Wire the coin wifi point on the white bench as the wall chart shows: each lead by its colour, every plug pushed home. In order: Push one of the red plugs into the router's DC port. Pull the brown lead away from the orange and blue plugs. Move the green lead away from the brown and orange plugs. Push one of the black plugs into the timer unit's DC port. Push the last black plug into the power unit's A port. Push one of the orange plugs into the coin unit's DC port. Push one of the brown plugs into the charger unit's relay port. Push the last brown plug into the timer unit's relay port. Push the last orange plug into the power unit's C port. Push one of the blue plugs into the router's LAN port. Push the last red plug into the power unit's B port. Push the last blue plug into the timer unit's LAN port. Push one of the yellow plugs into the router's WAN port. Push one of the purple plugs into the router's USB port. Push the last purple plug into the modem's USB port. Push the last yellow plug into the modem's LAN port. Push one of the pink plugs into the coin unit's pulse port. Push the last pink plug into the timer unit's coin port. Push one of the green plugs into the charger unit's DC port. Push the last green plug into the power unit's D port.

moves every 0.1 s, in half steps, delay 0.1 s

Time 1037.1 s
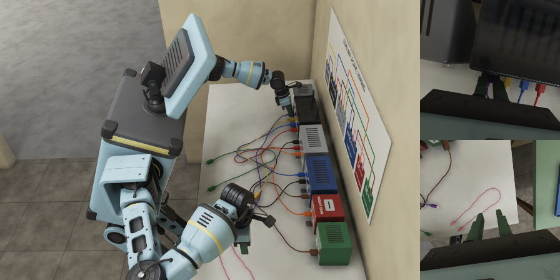C540 R504756423507600499494500400028e445714371 L575806643533594498494500400014e482730644

hold
L497500499500500500514
hold
hold
hold
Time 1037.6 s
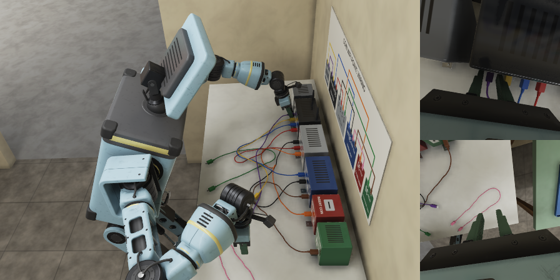C540 R503756423507600499494500400028e445714371 L574806643533594498494500400028e482730644

L500498500
L494488501
L487474498
L476458491500504500500
L467448476500510500500
L461456442500522500500
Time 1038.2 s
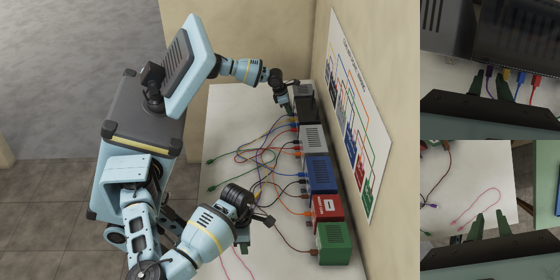C540 R504756423507600499494500400028e445714371 L570799641533594498492500400028e476726649

L457474409498534501500
L459488387498540501500
L458494378500542500500e499490503
L459496376500544500500e510492497
L459494376498546501500
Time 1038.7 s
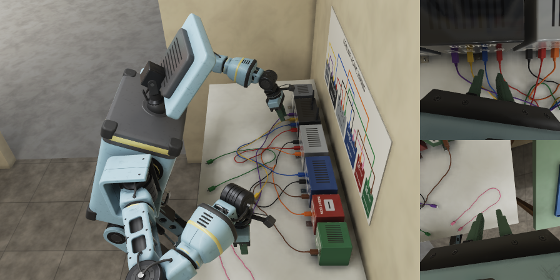C540 R504756423507600499494500400028e445714371 L559793615531594487460501408028e473723651

L459494376498546501500
L457496377500544500500
L457496377500544500500
L458496378498544501500e543504470
L458496378498544501500e548502464
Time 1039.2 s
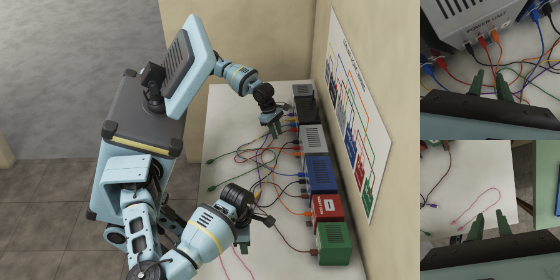C540 R504756423507600499494500400028e445714371 L547792582523594475426501433028e480725646

L456494379500544500500e551504460
L453496379500544500500e556508450
L456494379500544500500e558508445
L456494379498544501500e560508436
L456494379498544501500e559508427
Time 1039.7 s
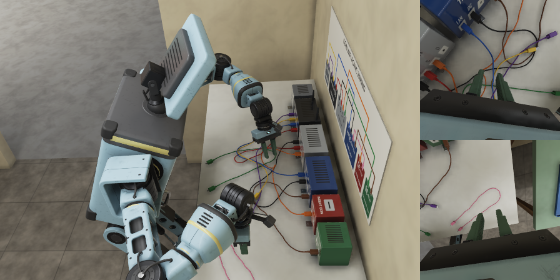C540 R504756423507600499494500400028e445714371 L536790549511594468405500468028e495727633

L454494380500544500500e559508419
L454494380500544500500e556506411
L455496382500544500500e552508404
L457496381500544500500e546506398
L455500382498544501500e538508391
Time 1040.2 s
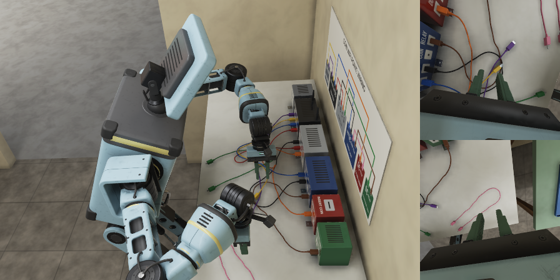C540 R504756423507600499494500400028e445714371 L523789517497594467400500509028e510728608

L457504384498544501500e530510389
L459516396500542500500
L465528414500536500500
L477526437499526498500
L485522460499516498500
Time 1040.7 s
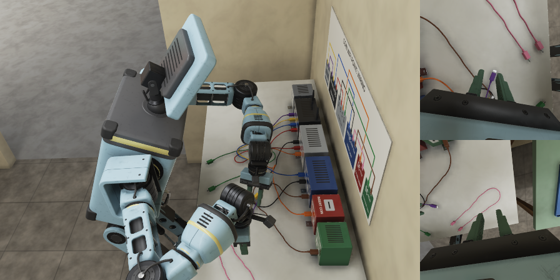C540 R504756423507600499494500400028e445714371 L513793490484594470411499545028e515733582

L493514481499510498500
L497508490
hold
hold
hold
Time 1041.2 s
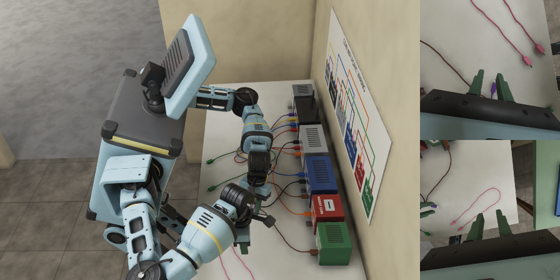C540 R504756423507600499494500400028e445714371 L511796485483594471414500551028e515734578

B500503500
B500509500
B500517500
B500523500
B500525500
B500522500
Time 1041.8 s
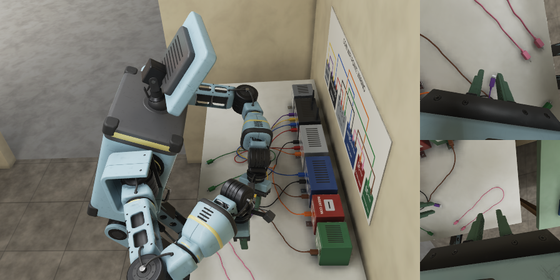C540 R504756431507600499494500400028e446714380 L512796493483594471414500551028e515734587

B500514500
hold
hold
L499512498 B500500500
L498526504500502500500
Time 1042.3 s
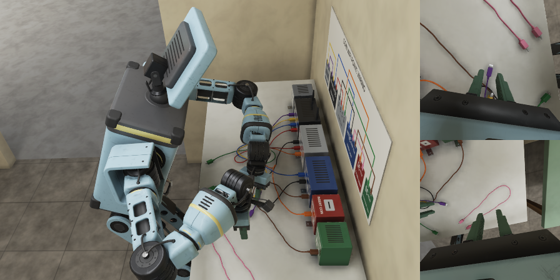C540 R504756435507600499494500400028e446714383 L512796498483594471414500551028e515735591

L497544511
L496556509500502500500
L495558503
L498548501500502500500
L499534503
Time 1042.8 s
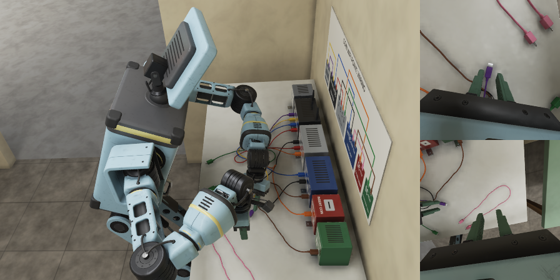C540 R504756436507600499494500400028e446714384 L511809500482594471415500552028e513742591

L500522500
L500512500
L500506500
hold
hold
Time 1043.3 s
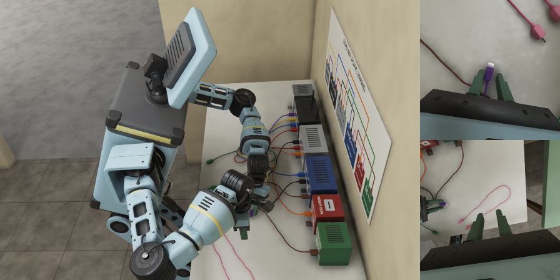C540 R504756436507600499494500400028e446714384 L511813500482594471415500553028e512744591

L500500500500500500472
hold
hold
hold
hold
